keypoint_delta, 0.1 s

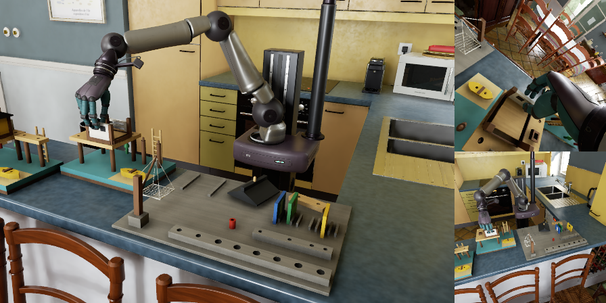R -363 319 1016, -2 100 0, -35 0 -94, 16, tips 15 31 124, 24 62 125, 6 62 125, -10 41 63, -22 39 56. Base. Camera 496, 1 36 93, 100 -3 0

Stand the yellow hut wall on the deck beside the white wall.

R501489500501500504498500495t500500500i500499500m500499500r500500502l500500502 B500500500
